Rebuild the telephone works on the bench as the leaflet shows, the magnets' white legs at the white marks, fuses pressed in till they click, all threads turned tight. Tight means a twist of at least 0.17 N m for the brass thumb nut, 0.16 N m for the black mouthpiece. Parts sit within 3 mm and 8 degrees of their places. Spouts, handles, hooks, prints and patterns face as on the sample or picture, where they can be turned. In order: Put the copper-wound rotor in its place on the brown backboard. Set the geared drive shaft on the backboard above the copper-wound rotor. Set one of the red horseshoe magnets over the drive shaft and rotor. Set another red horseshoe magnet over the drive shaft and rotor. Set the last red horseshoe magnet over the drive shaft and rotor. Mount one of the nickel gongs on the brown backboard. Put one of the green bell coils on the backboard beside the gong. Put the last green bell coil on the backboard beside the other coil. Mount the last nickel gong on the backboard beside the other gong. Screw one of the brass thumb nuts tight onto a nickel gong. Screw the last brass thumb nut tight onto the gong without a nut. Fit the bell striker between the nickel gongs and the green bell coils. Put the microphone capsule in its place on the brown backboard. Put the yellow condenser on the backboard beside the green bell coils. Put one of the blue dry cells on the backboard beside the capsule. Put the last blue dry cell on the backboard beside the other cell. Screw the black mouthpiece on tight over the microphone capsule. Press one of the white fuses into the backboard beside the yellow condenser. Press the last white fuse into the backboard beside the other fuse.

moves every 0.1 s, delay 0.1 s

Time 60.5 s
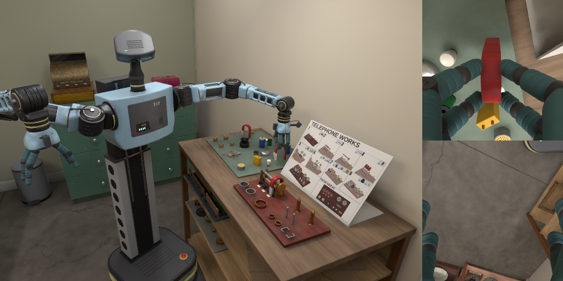C524 R379604438500600500568500573112t519434631i519566631m481566631r481434631e323570486 L588651577500600500509500400011t519512630i519485630m481486630r481513630e527589623

L475476446501493501500
L474481442501492501500
L474484441501492501500
L473485441500492500500
L473486441500492500500
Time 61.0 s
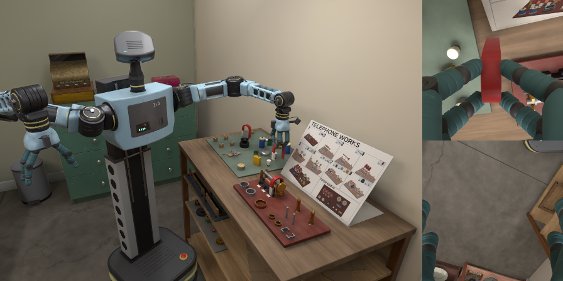C524 R379604437500600500568500573112t519434631i519566631m481566631r481434631e323570486 L579641553499600501519501402011t519512630i519485630m481486630r481513630e530584612

L474490443500493500500
L475497445500493501500
L477505448500493501500
L481517457500494500500
L485527468500496500500
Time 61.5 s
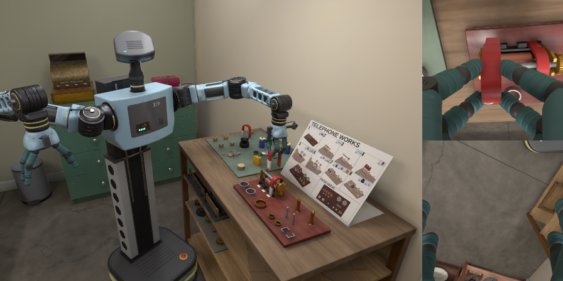C524 R379604437500600500568500573112t519434631i519566631m481566631r481434631e323570486 L568638527498600502530502405011t519512630i519485630m481486630r481513630e532582593

L491531482
L495527493499499500500e500508491
L499516499
hold
hold
